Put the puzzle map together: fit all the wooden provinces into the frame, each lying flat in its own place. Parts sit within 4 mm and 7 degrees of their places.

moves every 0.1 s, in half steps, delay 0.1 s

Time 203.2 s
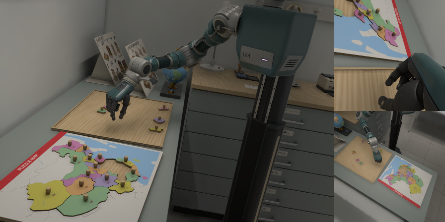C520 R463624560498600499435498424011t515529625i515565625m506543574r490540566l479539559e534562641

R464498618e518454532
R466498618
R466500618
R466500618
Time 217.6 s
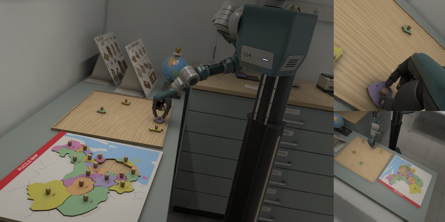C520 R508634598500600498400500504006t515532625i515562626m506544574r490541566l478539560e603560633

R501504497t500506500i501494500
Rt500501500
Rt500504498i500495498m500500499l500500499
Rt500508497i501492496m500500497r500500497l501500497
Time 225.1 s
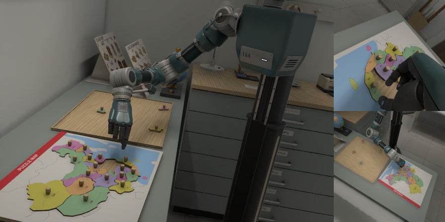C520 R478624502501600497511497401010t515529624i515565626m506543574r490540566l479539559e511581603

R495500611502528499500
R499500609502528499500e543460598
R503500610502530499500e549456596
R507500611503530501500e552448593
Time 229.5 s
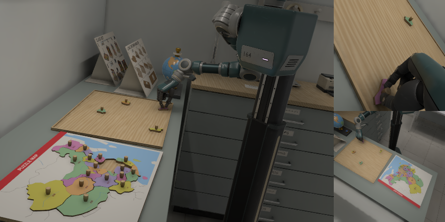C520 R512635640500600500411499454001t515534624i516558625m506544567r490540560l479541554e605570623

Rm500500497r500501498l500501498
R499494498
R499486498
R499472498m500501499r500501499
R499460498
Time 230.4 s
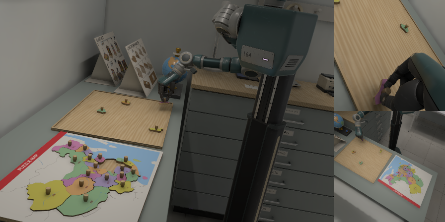C520 R511624637500600499413499450002t515534624i516558625m506545564r490542558l479542552e606566626

R471496402500464500500
R469500386500458500500
R464500379500454500500
R466500379498454501500e435540508
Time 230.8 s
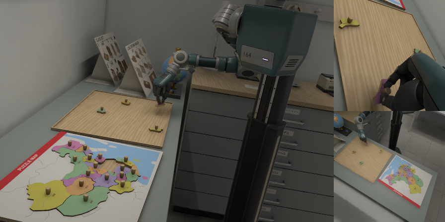C520 R505623616500600500430499428002t515534624i516558625m506545564r490542558l479542552e598568630

R466500379498454501500e430556490
R468500378500454500500e419548496
R468498378500454500500e408532508
R471498379500456500500e399524511
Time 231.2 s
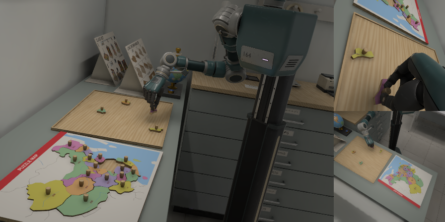C520 R498624590500600499459499409002t515534624i516558625m506545564r490542558l479542552e582578630

R473500379500456500500e388516512
R473500379500454500500
R475500380497454499500
R477498379497456499500
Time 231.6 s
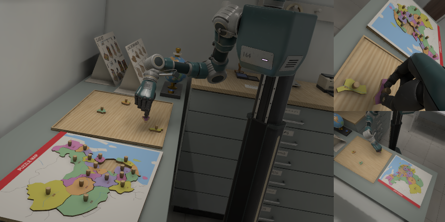C520 R492624564500600500492500400002t515534624i516558625m506545564r490542558l479542552e556582630

R479498381498456501500e383522447
R481498380498454501500e388522430
R483500380498454501500e394520416
R484498381500454500500e403516405
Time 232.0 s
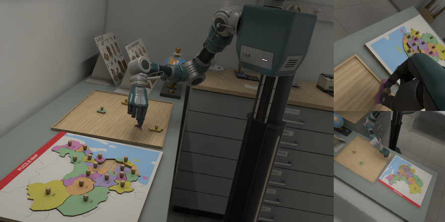C520 R487624538500600500527500404002t515534624i516558625m506545564r490542558l479542552e531586615

R486498383500456500500e412512393
R488498382497456499500e424508385
R490498382497454499500
R490496382498454501500
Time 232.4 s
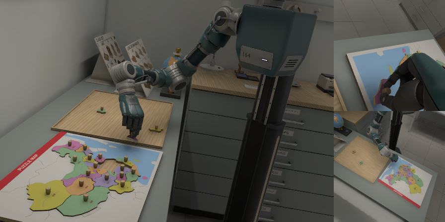C520 R484624513501600500557499418002t515534624i516558625m506545564r490542558l479542552e514588590

R491496390498458501500
R493496404498462501500
R496500426498472501500
R500506452498482501500t502507498
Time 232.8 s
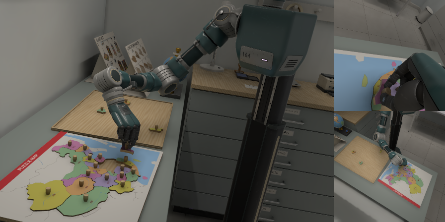C520 R482624491501600500579499439002t515534624i516558625m506545564r490542558l479542552e505583567

R501510477500490500500
R502512493
R502516499
R503520501
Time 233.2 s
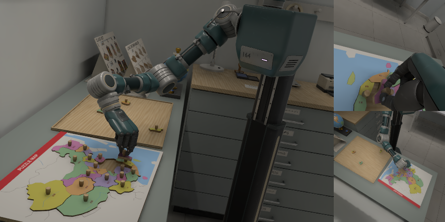C520 R481626486501600500583499444002t516535624i516558625m506545564r490542558l479542552e504582562

R504520499
R504516499
R503512501
R503504501499500503500t500506498
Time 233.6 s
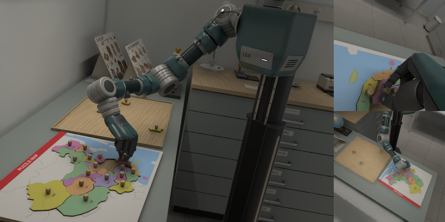C520 R481630486501600500583499444002t516535624i516558625m506545564r490542558l479542552e505583562

hold
R502498499
hold
R503500501497496499500
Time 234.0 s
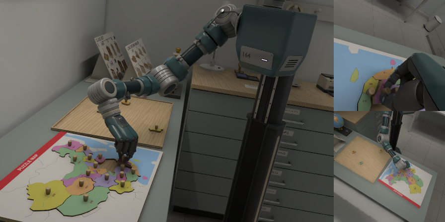C520 R481631486500600500583500444002t516534624i516558625m506545564r490542558l479542552e505583563

R503502503494490500500
R503504503492490500500
R503508501496494499500
R502508499
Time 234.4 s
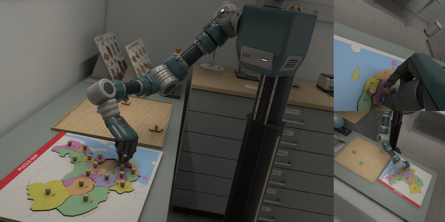C520 R481632486501600495586497449002t516534624i516558625m506545564r490542558l479542552e505583563

R503504497
R506502498
R505502503
hold
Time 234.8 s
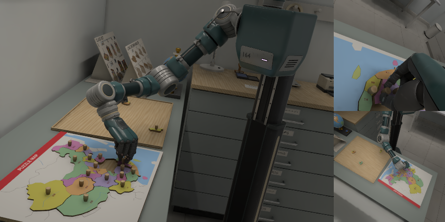C520 R482633486501600496586497449002t516534624i516558625m506545564r490542558l479542552e506583563

R501502502
R501504497
R503506497
hold
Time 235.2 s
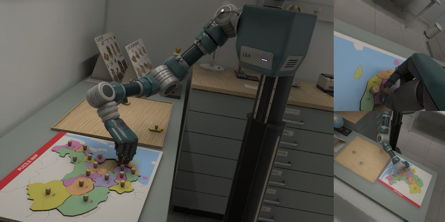C520 R482634486501600495586497449002t516534624i516558625m506545564r490542558l479542552e506583562

hold
R503500501
hold
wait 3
R505500503t499506499i501493498
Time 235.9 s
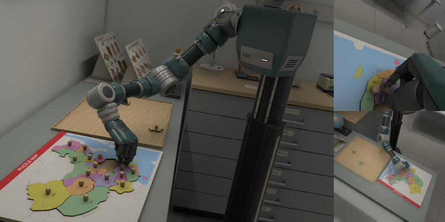C520 R482634486501600495586497449002t516535624i516558625m506545564r490542558l479542552e506584562

hold
hold
hold
R504498501t501505499i501495499
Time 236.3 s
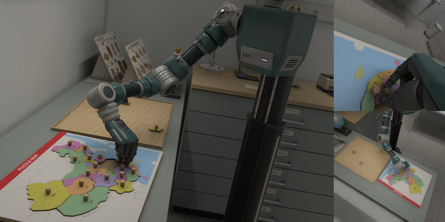C520 R482634487501600496586497449002t514535624i516558625m506545564r490542558l479542552e506584563

Rt500501500i500498500
R502498499t500499500i500501500
R502496499t500499500i500501500
R502490499t500498500i500502500
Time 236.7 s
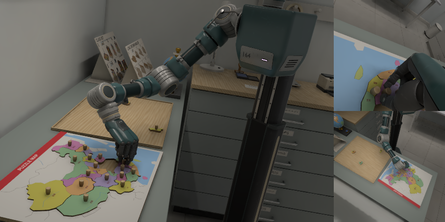C520 R482634487501600496586497449004t514533625i516559626m506545564r490542558l479542552e506584563

R502480499t500498500i499503500
R502466499t500496500i499504500
R503458501i499504500m500499503r500499503l500498502
R500460515500504500500t501498500m500499505r500497503l500498504
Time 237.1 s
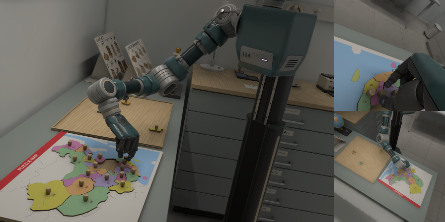C520 R482628487501600496586497450009t514529625i516563626m506544565r490541558l479541553e505583564

R499470532500508500500m500500505r500499506l500500503
R497486558500512500500i500501500m500501504l500500503
R493496584502518499500m500501503l500500503
R491500605502524499500r500500502l500500502
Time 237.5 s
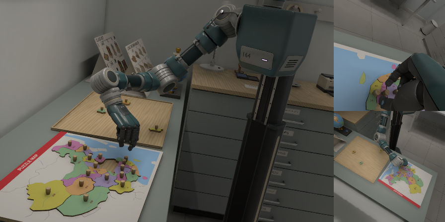C520 R481624499501600496581497442011t515529625i515565626m507545571r490540564l478540557e506584576

R490500616502526499500m500500502r500500502l500500502
R490500621502526499500e533498605
R487498619502526499500l501499501
R489500619502526499500m500499501
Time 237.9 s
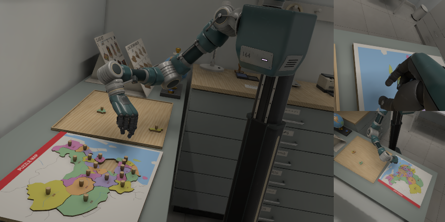C520 R478624524501600496568497427011t515529625i515565626m507544573r490540566l478540559e513584600

R490500621503526501500
R490500621503526501500m500499501
R489498619502526499500
R489500619502526499500e549476569
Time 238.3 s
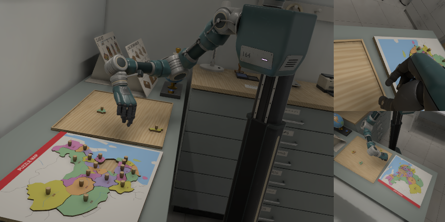C520 R475624551500600497552498415010t515529625i515565626m507543574r490540566l479539559e522578620

R489500619502526499500e552480559
R490500621502528499500e550480552
R488498621502528499500e547480544
R490500621503526501500
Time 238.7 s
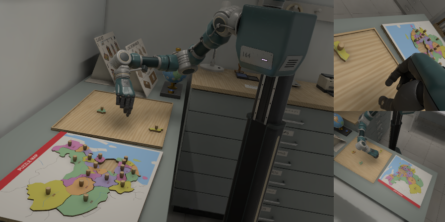C520 R472624577500600498533498406010t515529625i515565626m507543574r490540566l479539559e534574632

R489500619503526501500
R489500619504526499500
R489500619504526499500
R491500618503526501500
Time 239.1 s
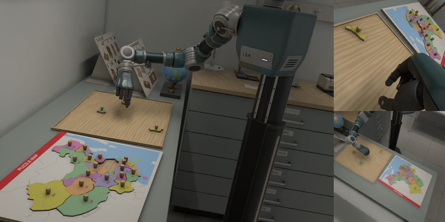C520 R468624603500600499514499401010t515529625i515565626m507543574r490540566l479539559e541570638

R491500618503526501500
R488500617502526499500
R488500615502526499500
R490504604503524501500
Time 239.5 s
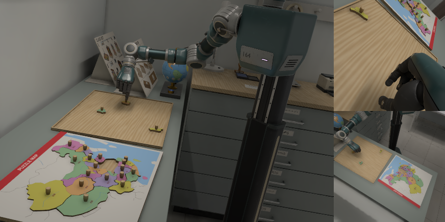C520 R466624629499600500494499400010t515529625i515565626m507543574r490540566l479539559e543567640

R491508587503520501500
R493512559502514499500
R496514533502508499500
R500510513
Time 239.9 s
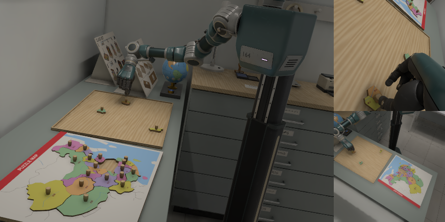C520 R464627644499600500483500401010t515529625i515565626m507543574r490540566l479539559e540565641

R501502502
hold
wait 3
R501498496
R500498494
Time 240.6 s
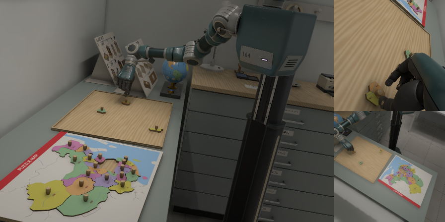C520 R464627644499600501483501401010t515529625i515565626m507543574r490540566l479539559e540565641

hold
hold
hold
R501510497
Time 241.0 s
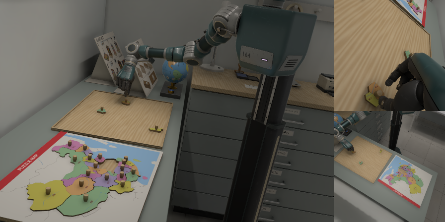C520 R464627644499600501483501401010t515529625i515565626m507543574r490540566l479539559e540565641

R501522496
R501528496498500501500
R501528496t500504500i500496500
R503520497t500506500i500494500
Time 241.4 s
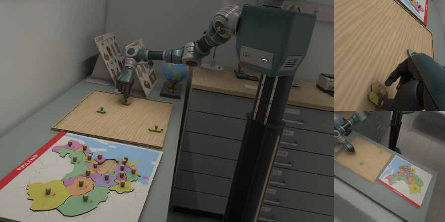C520 R464633644499600500483500401009t515530625i515564626m507543574r490540566l479539559e538567639

R503512497i500494500
Rt500505500i501494500
Rt500501500i501495500
Rt500505498i501495498
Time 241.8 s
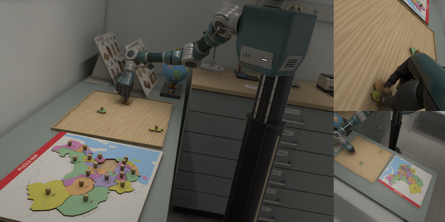C520 R464635643499600500483500401002t515534625i516559627m507543574r490540566l479539559e538568638

Rt501508497i501492497m500500497r500500497l500500498
R502498499t501509497i501493497
R501490497t501509498i501492498m500500497r500500497l501500497
R501478497m500500497r500500497
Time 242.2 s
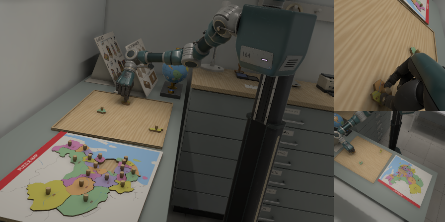C520 R464634644499600500483500401001t515535624i516558626m507543571r490540563l479539557e538567639

R501464497m500500497l501500498
R501456496i501491497m500500497r500500497l500500498
R501458483
R504466465499496498500m500500497r499501498l500501498e509490508
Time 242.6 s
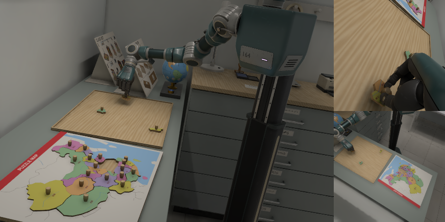C520 R464626642499600500483500401001t515535625i516558626m507544568r491540560l479539554e540566641

R506482437499492498500
R505494410500490500500
R505500387500488500500m500501499r500501499l500501499
R505498375500486500500
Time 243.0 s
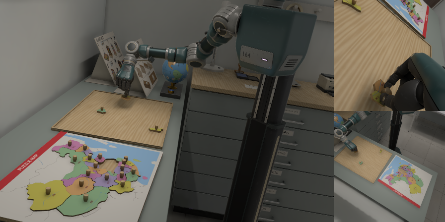C520 R465624625500600500490500400001t515535625i516558626m507544565r490541559l479541553e544568640

R506498370500486500500
R506500370500486500500
R507500370500486500500
R507498370498486501500
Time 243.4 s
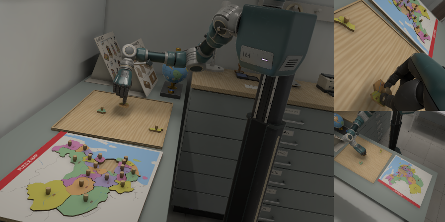C520 R466624597500600501501501400002t515535625i516558626m507545565r490541558l478541553e542573636

R507498370498486501500
R506500370498486501500
R506500372498486501500
R506498372500486500500
